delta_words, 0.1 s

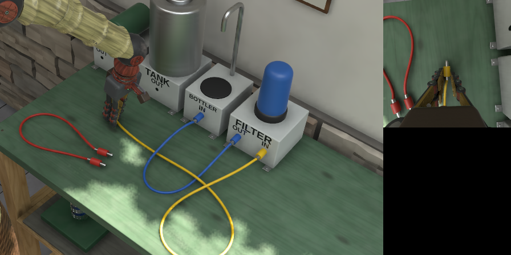R -142 1205 1236, -19 97 13, 64 2 77, 17. Camera 1229, 5 71 71, 100 -7 0

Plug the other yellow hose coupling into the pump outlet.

R up 1 away 1 tipaway 0 close 17
